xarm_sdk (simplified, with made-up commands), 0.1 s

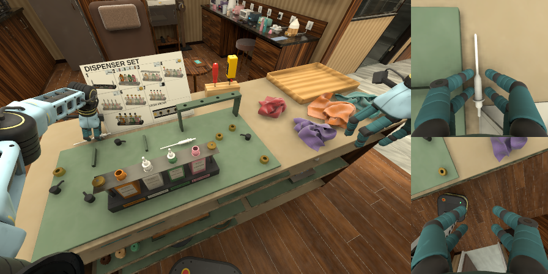R 442 -350 257, 0 0 -100, 19 -98 0, 43, tips 19 -30 131, 19 30 131, -19 30 131, -19 -30 131. L 540 566 22, -9 28 -96, 89 45 5, 18, tips 19 17 131, 19 -17 131, -19 -17 131, -19 17 131. Base. Camera 132 10 545, 66 9 -74, 13 -99 0
right.set_servo_cartesian([441.7, -350.0, 257.0, 179.9, -0.2, 11.0])
right.set_gripper_position(330)
right.move_thumb(18.8, -29.7, 131.5)
right.move_index(18.6, 29.9, 131.0)
right.move_middle(-18.6, 29.9, 131.1)
right.move_ring(-18.6, -30.0, 131.2)
left.set_servo_cartesian([539.9, 565.9, 22.1, 176.9, -16.9, 117.6])
left.set_gripper_position(138)
left.move_thumb(18.6, 17.0, 131.2)
left.move_index(18.6, -17.4, 131.0)
left.move_middle(-18.6, -17.1, 131.3)
left.move_ring(-18.6, 17.1, 131.2)
base.move(0.0, 0.0, 0.0)

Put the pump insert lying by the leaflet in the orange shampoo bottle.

right.set_servo_cartesian([441.9, -349.7, 257.0, 179.9, -0.2, 11.1])
right.set_gripper_position(334)
right.move_index(18.6, 30.5, 130.9)
right.move_middle(-18.6, 29.9, 131.0)
right.move_ring(-18.6, -30.4, 131.1)
left.set_servo_cartesian([541.0, 566.4, 21.1, 176.9, -17.0, 117.2])
left.set_gripper_position(140)
left.move_thumb(18.6, 17.2, 131.2)
left.move_index(18.6, -17.4, 131.6)
left.move_middle(-18.6, -17.8, 131.6)
left.move_ring(-18.6, 17.8, 131.6)
